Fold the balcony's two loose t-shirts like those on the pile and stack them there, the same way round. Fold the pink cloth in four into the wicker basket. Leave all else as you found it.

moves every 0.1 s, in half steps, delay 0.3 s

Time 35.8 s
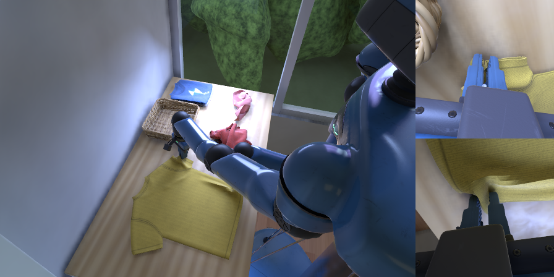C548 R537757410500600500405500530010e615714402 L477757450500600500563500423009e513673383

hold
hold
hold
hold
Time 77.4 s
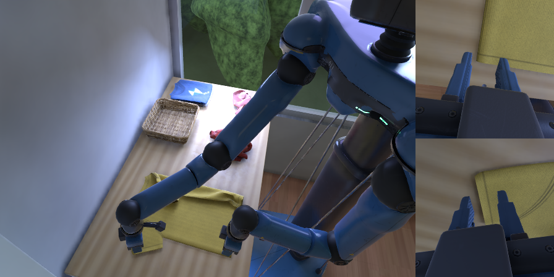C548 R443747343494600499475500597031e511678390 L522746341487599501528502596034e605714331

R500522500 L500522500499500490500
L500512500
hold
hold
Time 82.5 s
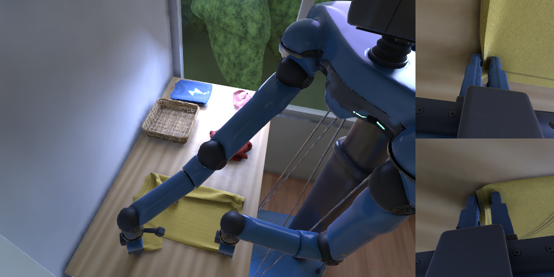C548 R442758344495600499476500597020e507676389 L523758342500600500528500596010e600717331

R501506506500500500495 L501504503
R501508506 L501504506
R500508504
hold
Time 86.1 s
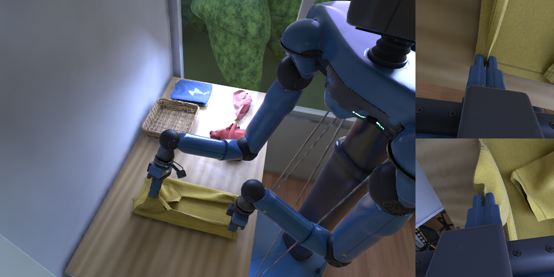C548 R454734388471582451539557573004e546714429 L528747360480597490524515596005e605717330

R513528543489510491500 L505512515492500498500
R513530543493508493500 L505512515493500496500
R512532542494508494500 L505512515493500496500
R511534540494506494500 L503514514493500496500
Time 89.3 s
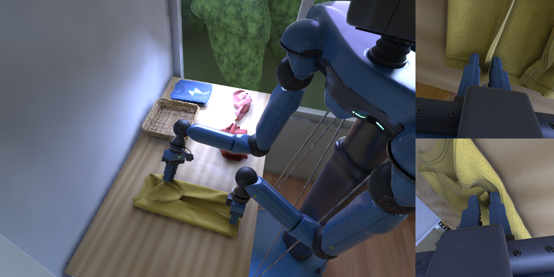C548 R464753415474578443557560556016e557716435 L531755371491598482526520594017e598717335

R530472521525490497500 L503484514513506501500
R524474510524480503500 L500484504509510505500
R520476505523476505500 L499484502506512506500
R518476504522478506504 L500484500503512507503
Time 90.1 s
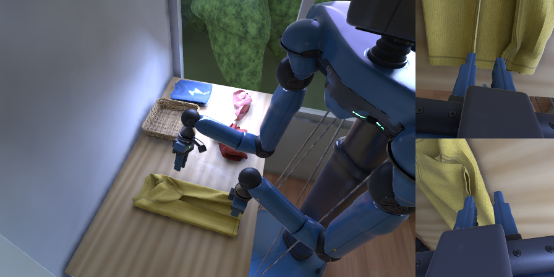C548 R476743424479591465543541580026e562717434 L533749378490599502536502593025e600717334

R512480503521476504500 L497484489505512508500
R508482502520478505500 L498484487504512505500
R506486501516484505500 L500488488504508505500
R504490500512488503500 L499490490502506504500
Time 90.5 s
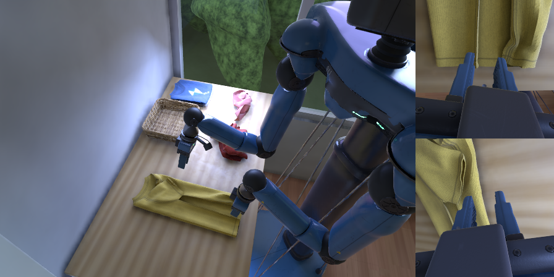C548 R480738425481596478524526594029e562717433 L532745376484598507545501589029e603717331

R502494501 L499494494
hold
R500500500500500500500
hold
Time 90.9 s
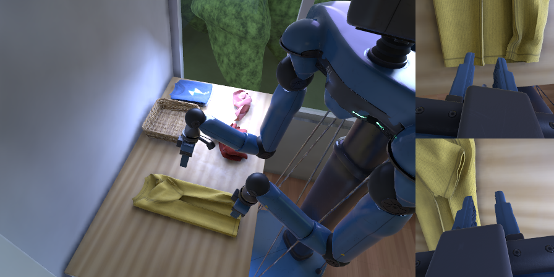C548 R481736425480597485514518597029e562717433 L532742374482598510550500587029e605717330

R500498500
R500490500e500492500 L500490500e500492500
R500478500e500480500 L500478500e500480500
R500472500e500472500 L500472500e501472498
R502478501e500478500 L500480500e503478499
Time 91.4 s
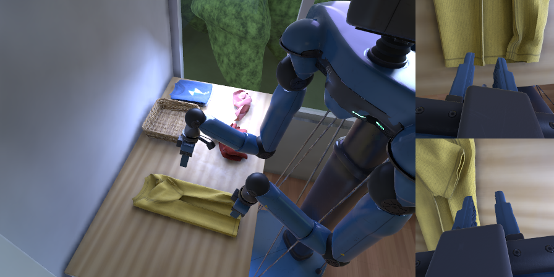C548 R481735425480597485514518597029e562716433 L532742374482598510550500587029e605717330

L500492500
R500500500
hold
hold
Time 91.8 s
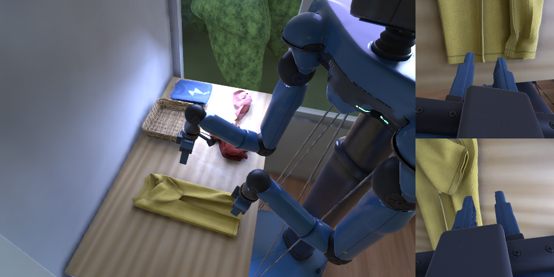C548 R481730425480597485514518597029e562712433 L532738374482598510550500587029e605712330

hold
R508500495502492501500 L504500498499502502500
R515502491503486502500 L506502494499506502500
R522504483503478502500 L506502490497508501500
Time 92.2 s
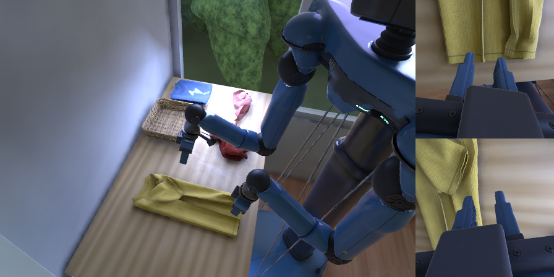C548 R481731425480597485514518597029e562712433 L532738374482598510550500587029e605712330

R528506477504472505500 L508502486497510501500
R531508477506470506500 L510504487497510501500
R532508478507470504503 L510504487496510502503
R530506478505470503500 L508502486496510502500
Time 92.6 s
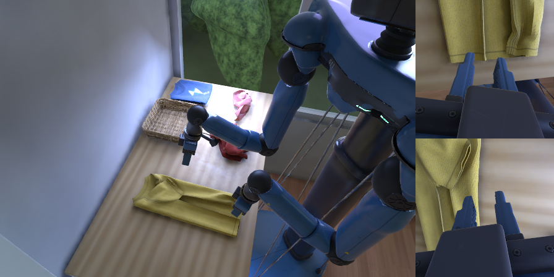C548 R484731422481597485501515599029e567712433 L533738372482598509554502584029e607712329

R530506478505470503500 L508504486497510501500
R531508477505468503500 L507504488497512501500
R531508477504468505500 L509504489496512502500
R531508477504470505500 L510504487496510502500
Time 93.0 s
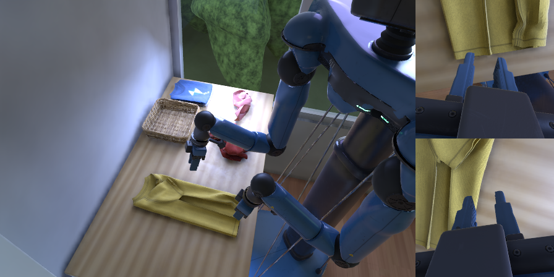C548 R490733418481597485481511597032e572712433 L535739370481598509559504580029e609712328

R530506478506470506500 L510502487497510501500
R530506478507470504500 L510502487497510501500
R531508477505470503500 L510504487494510501500
R531506477505470503500 L508504486494512501500
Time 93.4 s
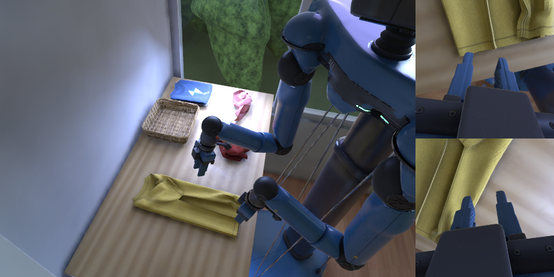C548 R497735413481597484458506590032e579712434 L537740367481598508566507575032e613712326

R530506478505468503500 L507502488497512501500
R530508478504468505500 L508504486497510501500
R531508477504470505500 L510504487496510502500
R531506477507470504500 L510502487496510502500
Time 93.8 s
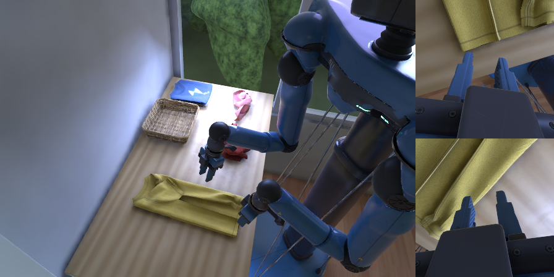C548 R504736407481597485435500576032e586711438 L539740364481598506573510568032e616711324

R530506478507470504500 L508502486497510501500
R530506478504470505500 L508504486497510501500
R531508477505470503503 L507504488496512502503
R531508477505470503500 L509504489496512502500
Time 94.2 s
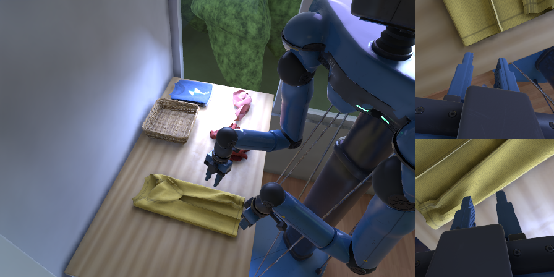C548 R510738403482597485421495561032e589710441 L541741361480598506577512562032e619711323

R530508478505470503500 L510504487494510501500
R530506478504468505500 L508502486494510501500
R531506477504468505500 L508502486497510501500
R531508477505470503500 L510504487497510501500
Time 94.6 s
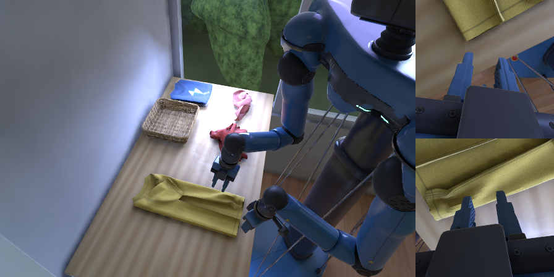C548 R517740398482597485409490541032e592709446 L542742358479598505582514555032e622710322

R530508478505470503500 L509504489497510501500
R530506478505470503500 L507504488496510502500
R531506477507470504500 L508504486496512502500
R531508477506470506500 L510504487497512501500
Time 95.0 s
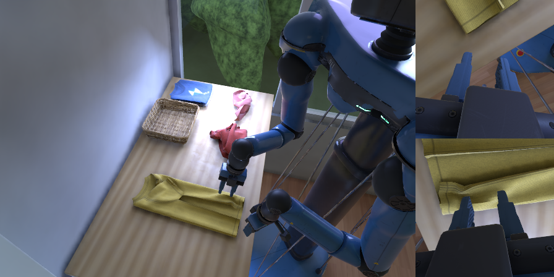C548 R524741392482597485403485517035e591708452 L545743355479598504586517548035e626709320

R530508478504470505500 L510502487497510501500
R530506478505468503500 L510502487496510502500
R530506478505470503500 L507504488496510502500
R525506482503476502500 L506504490497508501500
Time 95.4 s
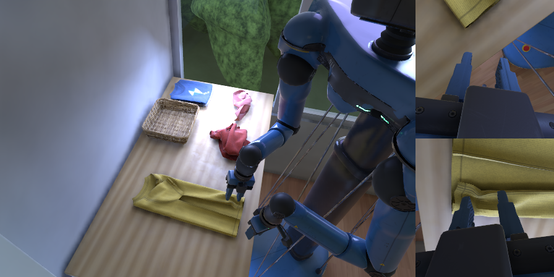C548 R531743387482597485402481491035e588707458 L547744352478598503590519539035e630708319

R517504487502484501500 L505502491497506501500
R509502494502492501500
hold
hold
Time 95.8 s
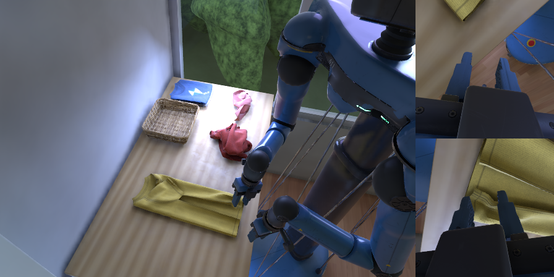C548 R537745383483597485407479470035e584707459 L548745350477597502592521532035e633707318

hold
B501502493
B502506481
B503510468
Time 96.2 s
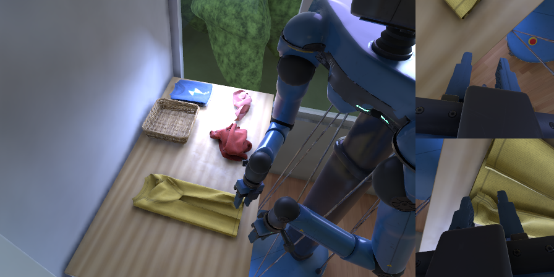C548 R538745382483597485408479468035e584707459 L548745350477597502592521532035e633707318

B504514456
B506517445
B507519436
B507521431
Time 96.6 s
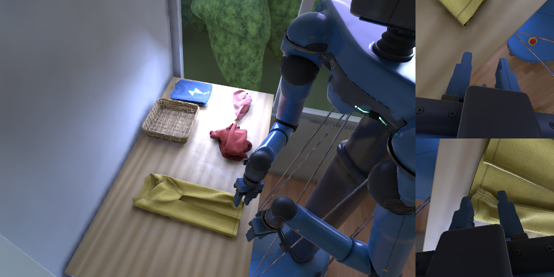C548 R538745384482597486405479475035e588707458 L546745351477597504595521525035e630707314

B507522428
B508522427
B508521430
B507519435
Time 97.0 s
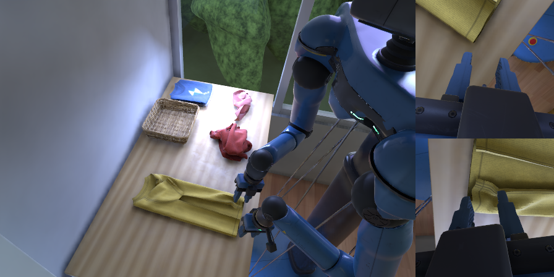C548 R538745388480597490402479494035e601707451 L539745354478597508598521506035e615707302

B506517442
B505514451
B503511463
B502507476
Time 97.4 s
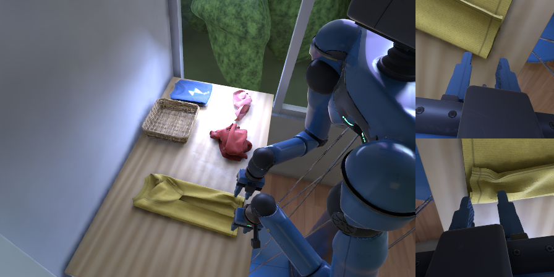C548 R539745393478597495403479515035e614707441 L533745359481597513597521485035e596707293

B501503489
hold
hold
hold
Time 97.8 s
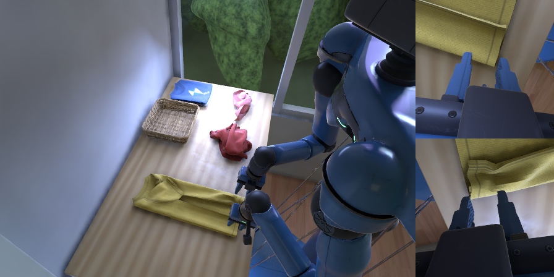C548 R539745395478597497405479524035e620707435 L530745362482597514595521476035e585707289

hold
hold
R504510498500500496500 L499510494498500496500
R507524497500500493500 L499524490495500492500
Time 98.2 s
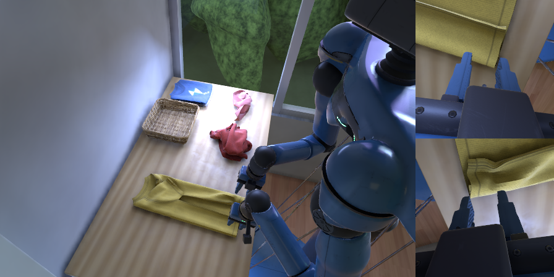C548 R540745395478597497405479525035e620707434 L531745362482597514595521476035e584707289

R508536495499500490500 L499536490495500490500
R509544496498500487500 L498544492494498487500
R506540499497500489500 L499540494496498491500
R501528498499500494500 L499528497499500494500
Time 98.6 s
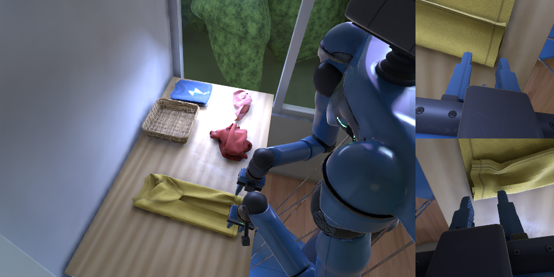C548 R540748395481598497405483524035e620708434 L530748361486598512595517475035e585707290

R500514500 L501514498
hold
hold
L500500500
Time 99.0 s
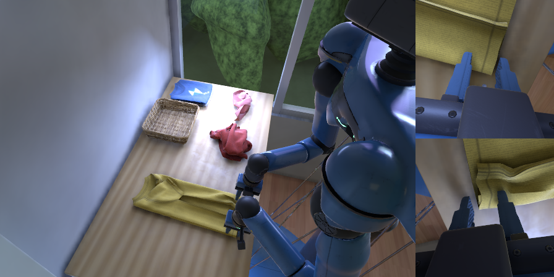C548 R541756394488599496404489525035e619708433 L530756360492599510596510475035e585708293

hold
L500502500
R501502498 L500504500
L500504500
R500502500 L500504500
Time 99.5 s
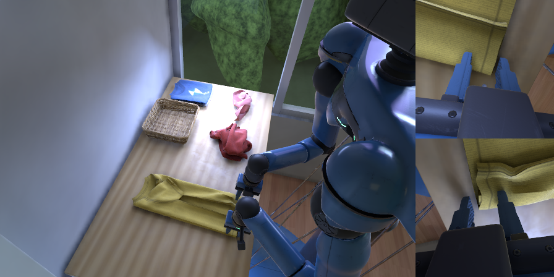C548 R541756395488599496404489525035e619708433 L530756360492599510596510475035e585708293

L499504502
L499506502
R498502499 L500506500
R498504499500500500495 L500506500500500500494
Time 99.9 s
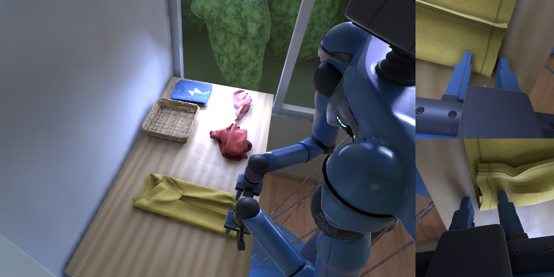C548 R542757394488599496404489525035e619708433 L530757360492599510596510475035e585708293

R497502501 L497506501
R497500501500500500489 L497504501500500500490
R497500501 L496504500
R494500501501500498483 L494504501500500500490
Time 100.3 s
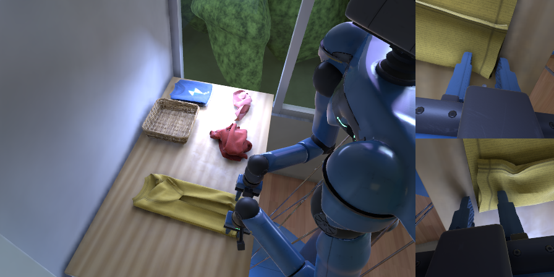C548 R541757394488599496404489525035e619708433 L530758360492599509596510475035e585708293

L494504501500500500490
R497500501500500500493 L497502501500500500496
R497502501 L497504501
R494502501500500500497 L494504501500500500492
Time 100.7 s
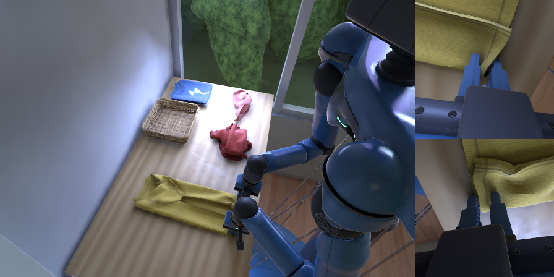C548 R540757395488599496404489525018e618708432 L529758360492599509596510475015e585708294

R494502501
R494504501500500500495 L496504500
L496504500
R497502501
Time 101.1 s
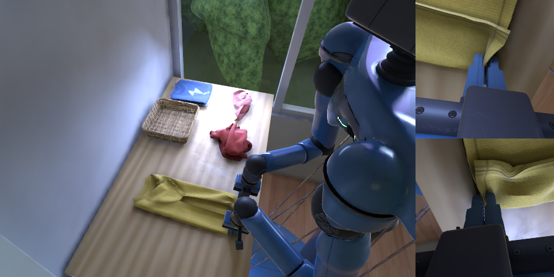C548 R540758395488599496404489525006e618709431 L528758360492599509596511475006e585708294

R497504501 L497504501
R497504501
hold
hold
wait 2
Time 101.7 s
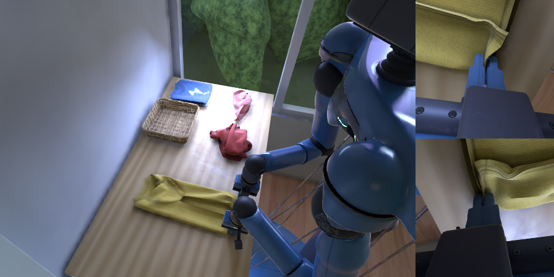C548 R539758395488599496404489525003e618709431 L528758361492599509596510475006e585708295

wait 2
R497502501 L497502501
R492490502501500503500 L492490502501500503500
R485474505 L486476503501500506495
R477454507501502506500 L478458505502500508500
R471442508503502511500 L471444508502500508500
R467440508503500511500 L466440510502500508500
R463444510504500509500 L465444511503500511500
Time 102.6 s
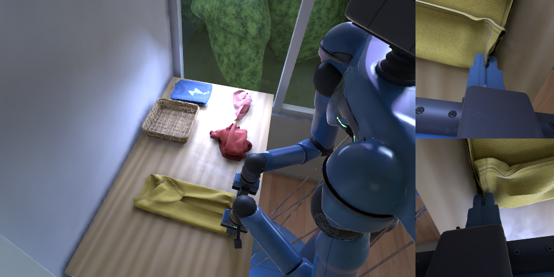C548 R537754396486599496404488525003e616709430 L526754361489599510596513475005e584709296

R459448513504500509500 L460448511503500511500
R458452512503500511500 L458452512501500510500
R455456512501500510500 L457456513502500508500
R455458512502500508500 L457458513502500508500
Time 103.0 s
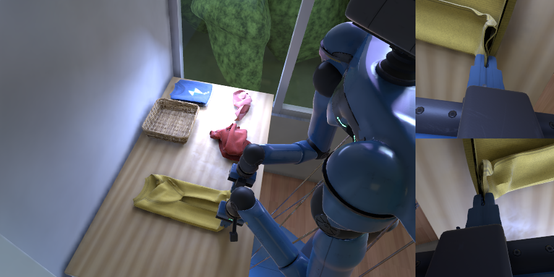C548 R529741398479598498405480525003e611711426 L518741363482598512595521476003e580710302

R451458515503500507500 L451458515500500507500
R446458516 L447460514501500506500
R443466517502500504500 L444466515501500506500
R440472517501500506500 L442472518501500506500
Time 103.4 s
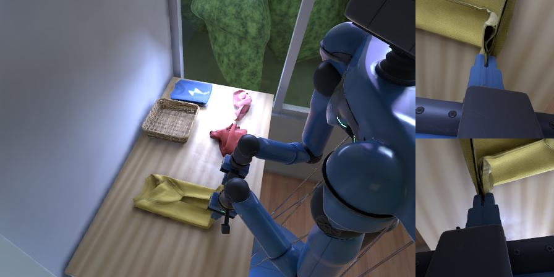C548 R521732400473596499407474524003e604712423 L510733366476596514593526476003e575712308

R440482517 L442482518
R441492516 L440492517
R438498516 L440498517
R437500518501502498500 L440502517498500499500
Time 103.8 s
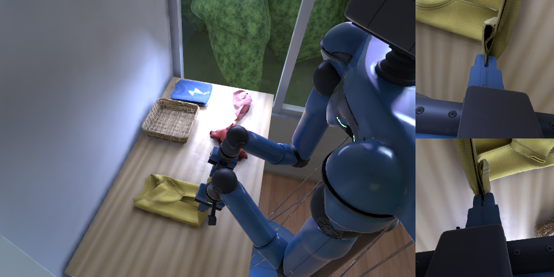C548 R506724404469595500408470524003e588712419 L496724370472595514592530476003e562712319

R438502516499500497500 L440504517499500497500
R438504516499500497500 L438504516499500497500
R440508517499500497500 L440504517499500497500
R440510517498500496500 L443508517499500494500
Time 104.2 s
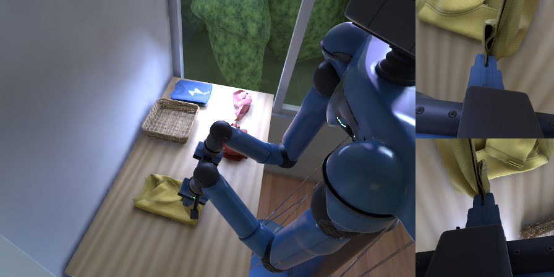C548 R493723408471596501407471524003e575710417 L483724374474595514593529476003e551711327

R443514517499500494500 L445516518499500494500
R446522516500500493500 L446522516500500493500
R446528516498500492500 L447526514498500492500
R446530516498500492500 L448530515498500492500
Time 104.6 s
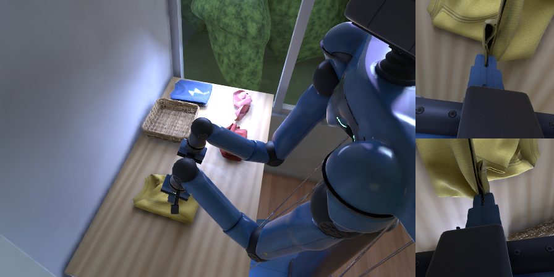C548 R479726412474597499406475524003e563707418 L469726378478597513594525476003e541707332

R447532514498500492500 L448532515498500492500
R449532514496500491500 L449532514498500492500
R451534515496500491500 L451532515496500491500
R452534513497502489500 L454534514497500489500
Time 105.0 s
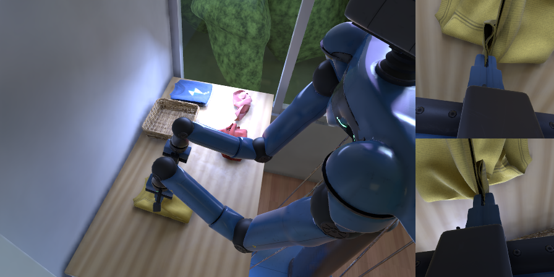C548 R469731415480598498405481524003e554703419 L459732381483598511595519475003e533703336

R454536514497502489500 L455536512497500489500
R455540512497500489500 L455538512497500489500
R458544512497500489500 L457540513498500487500
R460542511497500489500 L462542512497500486500
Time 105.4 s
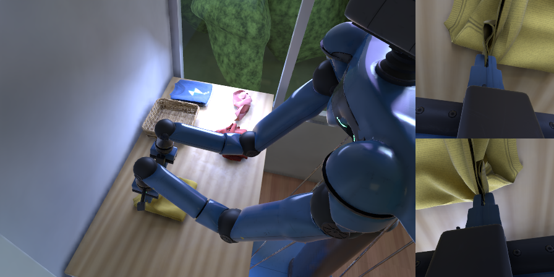C548 R457739418489599496404490525003e543696420 L448740384492599509596510475003e522697341

R469534509497500489500 L471534508496500491500
R480526506498500492500 L481524505499500494500
R492512502 L492512502
R500502500
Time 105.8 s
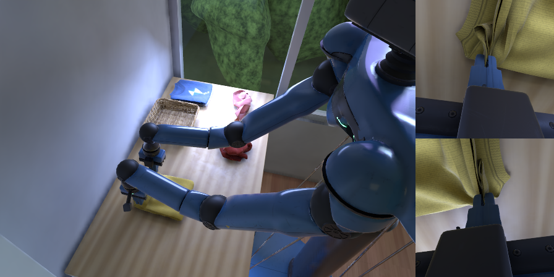C548 R448749421498600493403500526003e529685422 L438749387502600507597500475003e508684346

L503498499500500500500
hold
L500500500
hold
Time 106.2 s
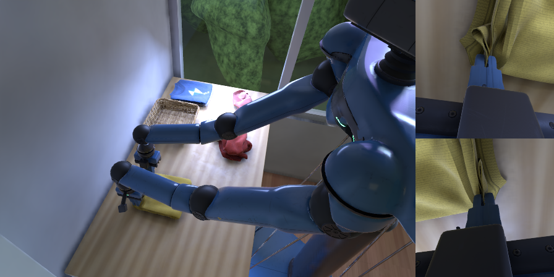C548 R445752422501600493403503525003e522677423 L436752387504600506597497475003e503678348

R500500500498500499513 L500500500498500499513
hold
hold
hold
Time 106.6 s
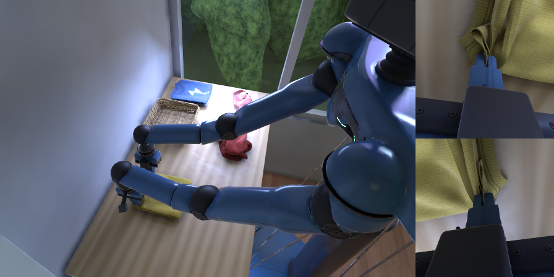C548 R445752422502600492403503525003e522677423 L436753387505600506597497475003e503677348

hold
hold
hold
hold
